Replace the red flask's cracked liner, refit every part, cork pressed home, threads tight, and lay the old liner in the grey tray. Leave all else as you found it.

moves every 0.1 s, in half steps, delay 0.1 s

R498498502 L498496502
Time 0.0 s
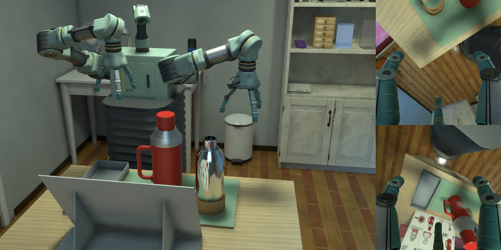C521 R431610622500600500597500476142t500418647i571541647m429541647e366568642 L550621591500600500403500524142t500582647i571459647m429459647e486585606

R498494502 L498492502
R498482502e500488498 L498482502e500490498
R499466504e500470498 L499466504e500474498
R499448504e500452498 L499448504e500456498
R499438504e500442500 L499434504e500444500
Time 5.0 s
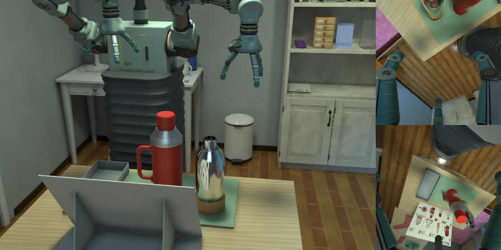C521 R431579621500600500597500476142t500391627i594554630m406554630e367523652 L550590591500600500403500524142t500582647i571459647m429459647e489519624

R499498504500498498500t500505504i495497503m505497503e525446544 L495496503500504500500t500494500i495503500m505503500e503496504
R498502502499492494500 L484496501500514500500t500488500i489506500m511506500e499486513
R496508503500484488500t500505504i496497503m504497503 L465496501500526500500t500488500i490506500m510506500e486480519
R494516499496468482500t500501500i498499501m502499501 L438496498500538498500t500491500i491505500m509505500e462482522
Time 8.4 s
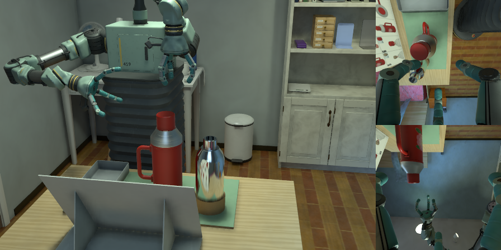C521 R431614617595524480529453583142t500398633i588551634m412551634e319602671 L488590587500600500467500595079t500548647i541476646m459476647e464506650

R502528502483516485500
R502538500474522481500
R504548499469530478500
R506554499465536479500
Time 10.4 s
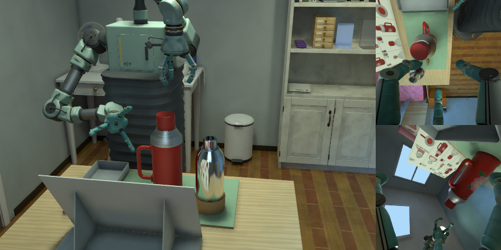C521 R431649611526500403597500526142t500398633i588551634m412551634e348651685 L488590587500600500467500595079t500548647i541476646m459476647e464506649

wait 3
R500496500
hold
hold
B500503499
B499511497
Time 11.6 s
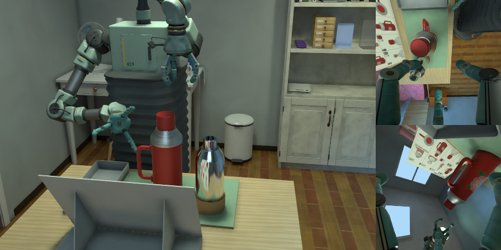C521 R436649610524500403597500524142t500398633i588551634m412551634e356651685 L493590586501600499469501595079t500548647i541476646m459476647e472506647

B496561485
B495563484
B496563484
B496560485
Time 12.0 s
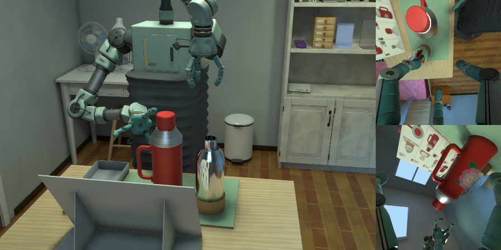C521 R458649606520500402598500520142t500398633i588551634m412551634e379651685 L514590579500600500473500596079t500548647i541476646m459476647e493506642

B496554486
B496546489
B498536492
B499524494
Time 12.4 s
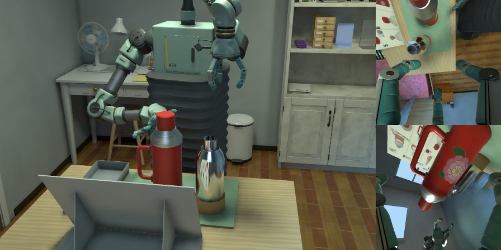C521 R476649602516500401599501516142t500398633i588551634m412551634e400651683 L531590572500600500477500597079t500548647i541476646m459476647e512506637

B499510497
hold
hold
hold
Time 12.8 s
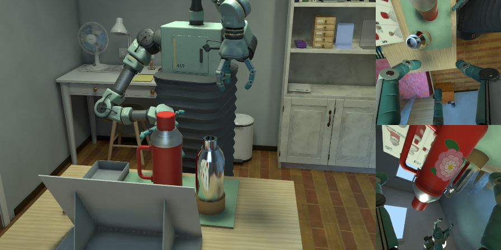C521 R481649600515500401599501515142t500398633i588551634m412551634e405651683 L535590570499600500478500597079t500548647i541476646m459476647e516506635

hold
hold
hold
hold
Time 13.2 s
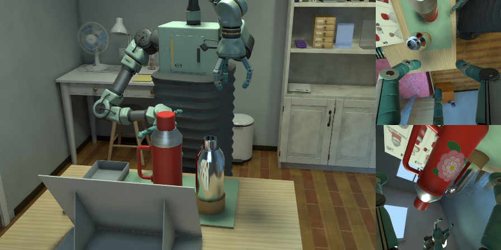C521 R480649601515500401599500515142t500398633i588551634m412551634e405651683 L534590571500600500478500597079t500548647i541476646m459476647e517506635

hold
hold
L501498504
L511500506502500500500
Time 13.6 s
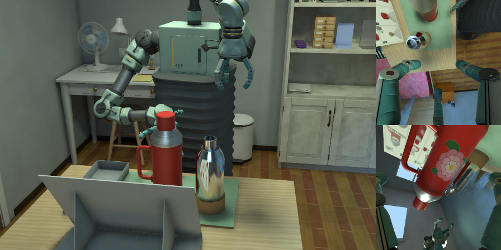C521 R480649600515500401599500515142t500398633i588551634m412551634e405651683 L534590571500600500478500597079t500548647i541476646m459476647e517506635

L529506512508498498500
L550512522515498495500e505514473
L572518534523496493500e504520462
L591522546529494492500e506528452
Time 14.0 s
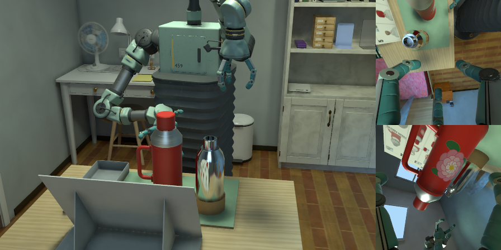C521 R480649601515500401599500515142t500398633i588551634m412551634e405651683 L538591572501600503477497597079t500548647i541476646m459476647e518506633

L607522562537492492500e513532442
L616518578543488493500e515538436
L623512591548484494500e518544429
L622504604550480496500e520550427
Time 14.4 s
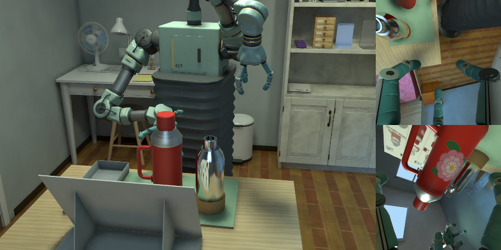C521 R480649600515500401599500515142t500398633i588551634m412551634e405651683 L554595582505597523473479594079t500548647i541476646m459476647e520511625

L615494613553476497500e523558424
L600480620553470499500e523564424
L584468621551464502500e525570423
L567458617546458503500e525574425
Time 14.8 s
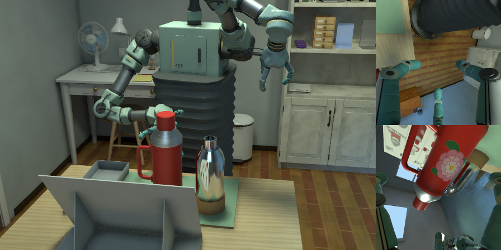C521 R480649600515500401599500515142t500398633i588551634m412551634e405651683 L574595600501586551461454579080t500548647i541476646m459476647e523519614

L549454606541454502500e526578429
L532452594535452501500e527580433
L516452578528452498500e527578441
L505452564520454496500e526576448
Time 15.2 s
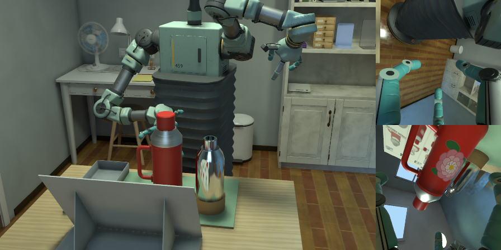C521 R480649600515500401599500515142t500398633i588551634m412551634e405651683 L583587619484571568444437553080t500548647i541476646m459476647e528531602

L496458550512456491500e523574454
L492464538508458488500e522570461
L490472529505464487500e520564467
L490478520503468487500e519556474
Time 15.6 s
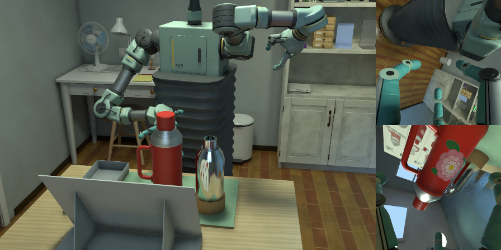C521 R480649600515500401599500515142t500398633i588551634m412551634e405651683 L583580628469566568430435531080t500548647i541476646m459476647e532543594

L491484514501476487500e512548479
L492488510500480488500e511536485
L493492507500486490500e506526491
Le503514495
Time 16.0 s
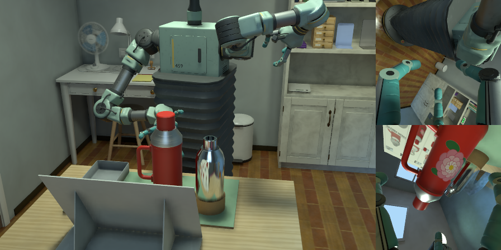C521 R480649600515500401599500515142t500398633i588551634m412551634e405651683 L581577630463568563421441518080t500548647i541476646m459476647e535552590

L499496504
hold
hold
hold
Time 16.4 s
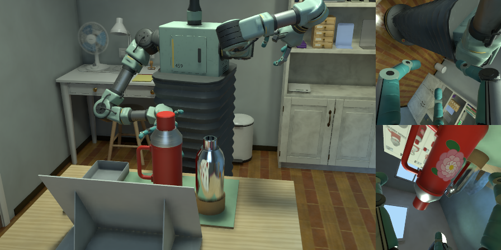C521 R480649600515500401599500515142t500398633i588551634m412551634e405651683 L581577630463569562419443515080t500548647i541476646m459476647e536553589

hold
hold
L497498505
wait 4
L499496504
L501496506
L506496509500498498500e507508496
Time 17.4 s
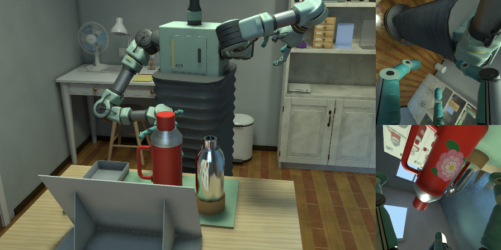C521 R480649600515500401599500515142t500398633i588551634m412551634e405651683 L581577631463569562419443515080t500548647i541476646m459476647e536554589

L511496512500496500500e519514492
L518496517502496500500e528522488
L523494522504494499500e538526486
L528492529504494499500e548534484
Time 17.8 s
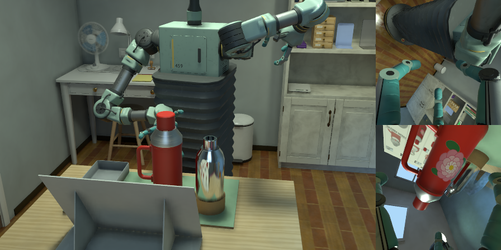C521 R480649600515500401599500515142t500398633i588551634m412551634e405651683 L582576632462569561419443514080t500548647i541476646m459476647e539555588

L530490535506492499500e554536485
L533486540506492499500e569542486
L534482544507490496500e577546488
L532478548509490496500e586554490
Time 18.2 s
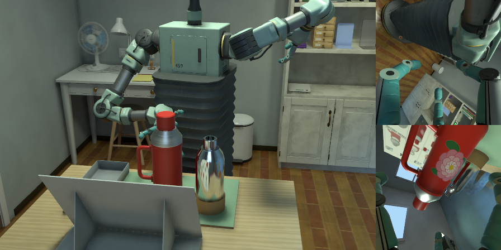C521 R480649600515500401599500515142t500398633i588551634m412551634e405651683 L587575637460568562418443509080t500548647i541476646m459476647e549561585

L529472551511490494500e591558495
L525468554513488493500e600562502
L520462555513488493500e608560510
L514456556515486493500e616560519
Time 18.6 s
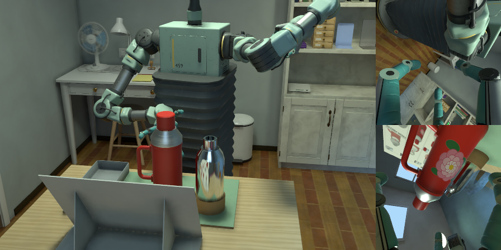C521 R480649600515500401599500515142t500398633i588551634m412551634e405651683 L593571644458565563416446501080t500548647i541476646m459476647e565571584

L505450554517486492500e618558529
L498446549518484490500e625556540
L487444544520484490500e625554550
L477442537522484489500e627550561
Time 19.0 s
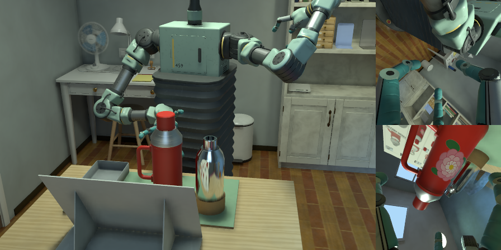C521 R480649600515500401599500515142t500398633i588551634m412551634e405651683 L595563653456562565414450489080t500548647i541476646m459476647e586580588

L469442529524484489500e623538571
L461444518525482491500e621528581
L454450505525480491500e617518590
L447458493527478492500e615512603
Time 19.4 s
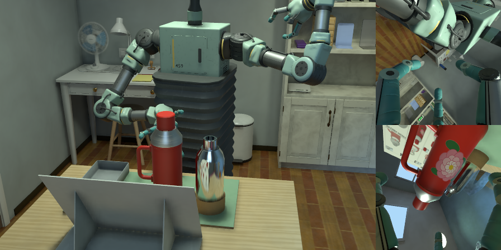C521 R480649600515500401599500515142t500398633i588551634m412551634e405651683 L590554658454556569412459475080t500548647i541476646m459476647e607587600

L447468480527478492500e606502607
L447478470525478493500e596492609
L447488462521478494500e583474607
L446496456519480492500e572456603
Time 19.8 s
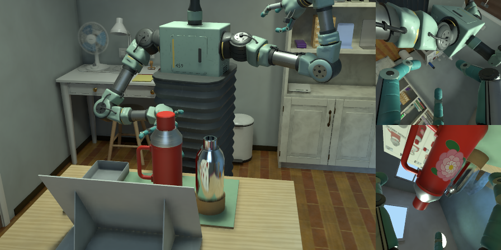C521 R480649600515500401599500515142t500398633i588551634m412551634e405651683 L582548655448547571415468458080t500548647i541476646m459476647e626588617

L448506454514480489500e558442594
L451514453514482487500e545428580
L455522452511484485500e533420573
L462528453511488483500e521412563
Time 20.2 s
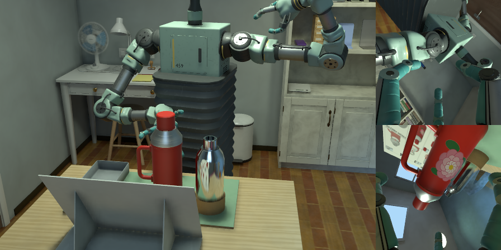C521 R480649600515500401599500515142t500398633i588551634m412551634e405651683 L573548647443543569419478446080t500548647i541476646m459476647e637579634

L466532456509490482500e511408551
L471536461506492480500e500406539
L474538464504494481500e492406530
L479540470504496481500e486412521
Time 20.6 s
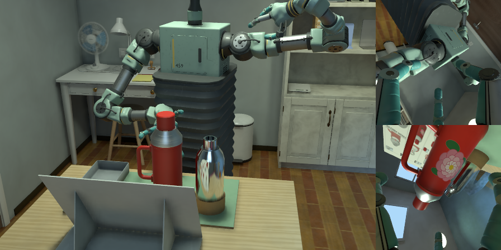C521 R480649600515500401599500515142t500398633i588551634m412551634e405651683 L567554639443545569420489440080t500548647i541476646m459476647e640564643

L483538475505498483500e480416512
L487536478505500483500e476424505
L490534482505502485500e474428501
L493532485503502487500e473438495
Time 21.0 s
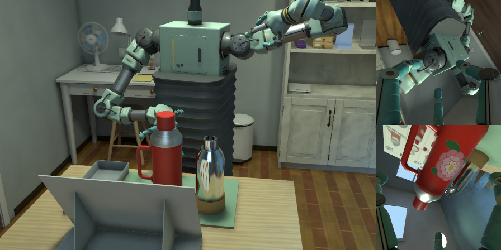C521 R480649600515500401599500515142t500398633i588551634m412551634e405651683 L564561633447549569420500439080t500548647i541476646m459476647e637549646

L494526489504502489500e474446495
L496520493502502489500e478458494
L497516496e480466494
L498512498501502494500e484476493
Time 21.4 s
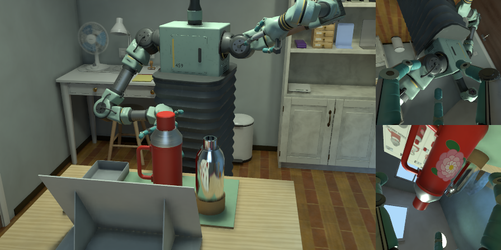C521 R480649600515500401599500515142t500398633i588551634m412551634e405651683 L564566631451550571420507441080t500548647i541476646m459476647e633540646

Le489484494
L498502502
hold
hold
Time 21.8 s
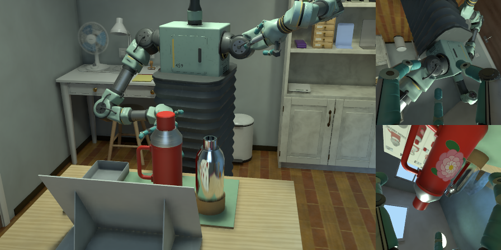C521 R480649600515500401599500515142t500398633i588551634m412551634e405651683 L564568630453551572420509441080t500548647i541476646m459476647e631537645

hold
L501498504500500502500
L503500504501500504500
L507504503500498508500
L511508502500498512500
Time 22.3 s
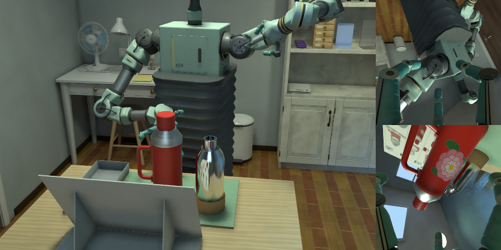C521 R480649600515500401599500515142t500398633i588551634m412551634e405651683 L564568630453551572419509441080t500548647i541476646m459476647e632538645

L515512501502498518500
L516514501503500522500
L516518501503502526500
L514522499504502528500
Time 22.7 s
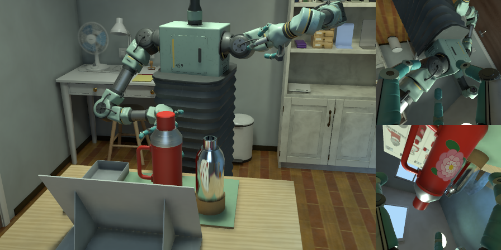C521 R480649600515500401599500515142t500398633i588551634m412551634e405651683 L566570629448545572420502441080t500548647i541476646m459476647e635545646

L512528498505504532500e522584487
L507532496505506534500e518596480
L501536496506512538500e512606469
L492540491504516540500e503614456
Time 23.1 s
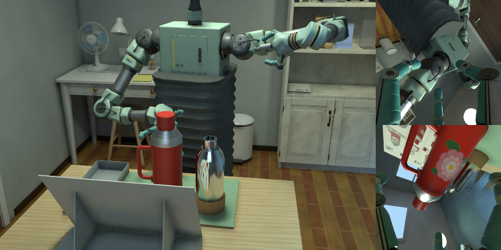C521 R480649600515500401599500515142t500398633i588551634m412551634e405651683 L568575628441532575419487442080t500548647i541476646m459476647e639558645

L481544488502518540500e491616447
Re504500497 L469544480496520542500e478618435
L455548472490522543500e466610425
L442548465481522545500e452598416
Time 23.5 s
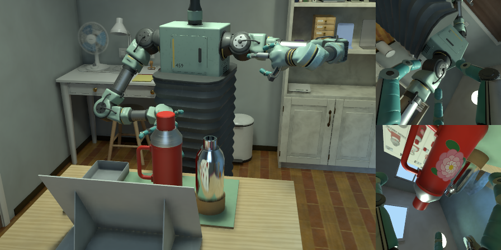C521 R480649600515500401599500515142t500398633i588551634m412551634e405651683 L566583626444517581419468451080t500548647i541476646m459476647e639576637

L426548460474524544500e438582407
L413544457470524543500e424566399
L402538459465528540500e410546392
L392532461463530536500e402528394
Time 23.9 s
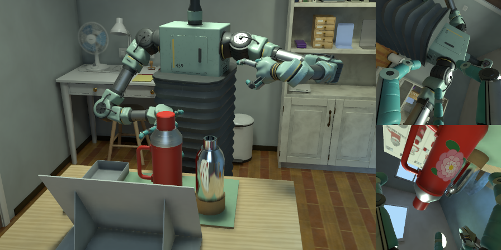C521 R480649600515500401599500515142t500398633i588551634m412551634e405651683 L556590619451515586424445466080t500548647i541476646m459476647e629591622

L385526467458532535500e392504392
L379522470456534532500e387482397
L378516472453536528500e380464402
L378512474448538525500e375448411
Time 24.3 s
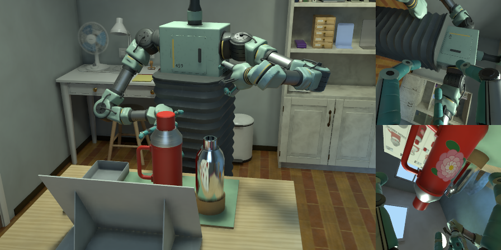C521 R480649600515500401599500515142t500398633i588551634m412551634e405651683 L537596613463525589434425494080t500548647i541476646m459476647e612594604

L381508476446538524500e371430420
L385506479443540520500e376414434
L394502479444540516500e377404448
L402498479443540512500e380398462
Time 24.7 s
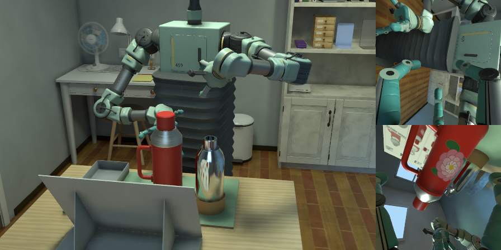C521 R480649600515500401599500515142t500398633i588551634m412551634e405651683 L515599607481551584451421537080t500548647i541476646m459476647e591584591

L411494476443540510500e387394476
L420492470440538508500e394390489
L428490458439538511500e404392501
L436484446439538511500e415396512
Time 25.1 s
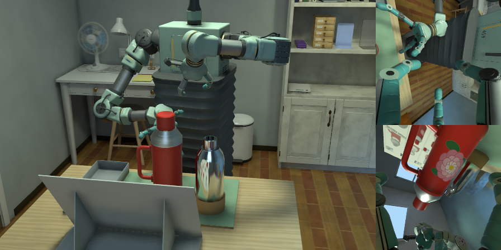C521 R480649600515500401599500515142t500398633i588551634m412551634e405651683 L501599602495575566468436570080t500548647i541476646m459476647e572566586

L441478433437538513500e426402519
L448470425439536513500e435410524
L455464421441536512500e446418527
L462458426445534509500e455430528
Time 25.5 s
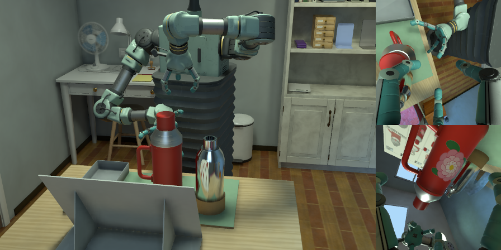C521 R480649600515500401599500515142t500398633i588551634m412551634e405651683 L492597591500592540487460591080t500548647i541476646m459476647e559549588

L470456433450530506500e463442526
L476458444458526505500e468452525
L482462455468522503500e476462521
L489470468476516501500
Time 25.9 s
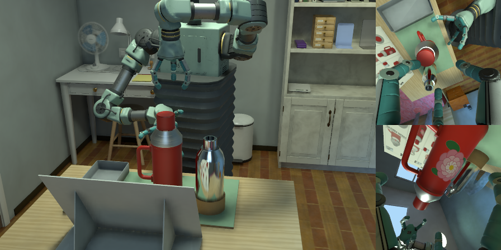C521 R480649601515500401599500515142t500398633i588551634m412551634e405651683 L485590577500600509508491599080t500548647i541476646m459476647e553538593

L494478479484510501500
hold
hold
hold
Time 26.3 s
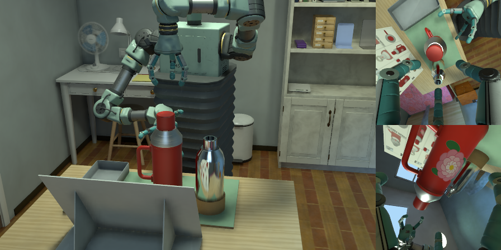C521 R480649601515500401599500515142t500398633i588551634m412551634e405651683 L484587573500600500514500599080t500548647i541476646m459476647e551534595

hold
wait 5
L500508502500512500500
L498522502500526500500
L494546501500538500500
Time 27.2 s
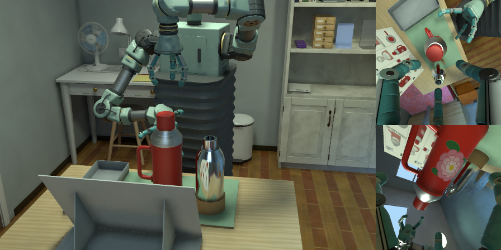C521 R480649601515500401599500515142t500398633i588551634m412551634e405651683 L484588573500600500517500599080t500548647i541476646m459476647e551534595

L490566500500544500500
L486580501500546500500
L486580501500548500500
L488566500498544500500
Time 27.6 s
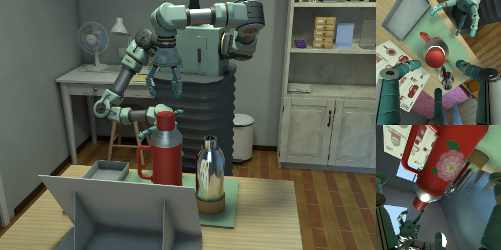C521 R480649600515500401599500515142t500398633i588551634m412551634e405651683 L482599572500600500541500591080t500548647i541476646m459476647e550539592

L492548502498540500500
L496524503500526500500
L499510504500514500500
L500500502
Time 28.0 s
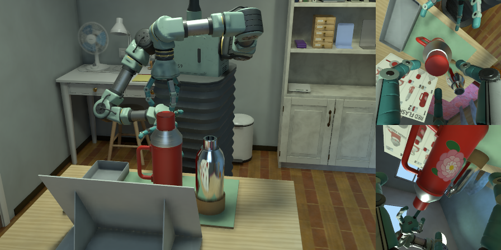C521 R480649600515500401599500515142t500398633i588551634m412551634e405651683 L481607572500600500559500581080t500548647i541476646m459476647e549545590

hold
hold
hold
R503506493t500504504i495497504m505497504 L501498504
R507516482 L501500504
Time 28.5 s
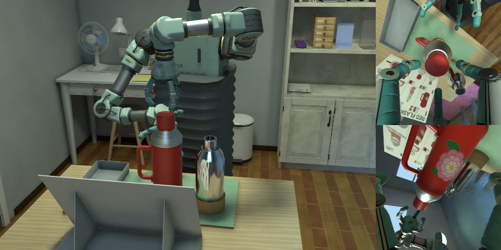C521 R480649600515500401599500515142t500398633i588551634m412551634e405651683 L481607572500600500560500580080t500548647i541476646m459476647e549545590

R511534463t500505504 L501502504500502500500
R516550448t500506504i496497504m504497504 L501504504
R517558433t500506504i496497503m504497503 L500506502500504500500
R518558429500498500500i496497503m504497503e533498454 L501508504
